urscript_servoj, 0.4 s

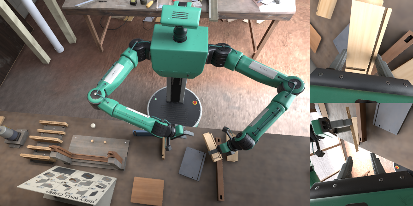R joints 91 26 -95 100 -61 42 -130, 539 98 216, -13 75 -65, 11 -64 -76, 45. L joints 96 61 -109 103 114 -53 59, 587 265 132, 9 -51 -85, -45 75 -50, 69. Torso joints 621. Base. Camera 899 13 1269, -46 -11 -88, -13 99 -5
servoj([1.5874, 0.4540, -1.6634, 1.7421, -1.0602, 0.7401, -2.2750]) # right
rq_move(151) # right
servoj([1.6840, 1.0701, -1.8989, 1.7945, 1.9874, -0.9330, 1.0225]) # left
rq_move(95) # left
set_torso([0.621])
set_base([0.000, 0.000, 0.0000])

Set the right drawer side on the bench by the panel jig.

servoj([1.5713, 0.4517, -1.6718, 1.7412, -1.0748, 0.7281, -2.2794]) # right
servoj([1.6050, 0.9791, -1.7760, 1.8196, 2.0237, -0.8304, 0.8012]) # left
rq_move(117) # left
set_torso([0.633])
set_base([0.000, 0.000, 0.0001])
